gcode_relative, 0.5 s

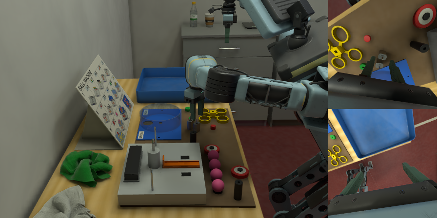R 380 -486 294, 0 0 -100, 0 -100 0, 110. L 495 1 90, 0 0 -100, 53 85 0, 40. Base. Camera 408 1302 728, 15 -89 -42, -99 -16 -3

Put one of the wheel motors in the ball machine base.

T2 G91 G1 X0.0 Y0.0 Z-37.9 A0.0 B0.0 C-1.0 S40.2
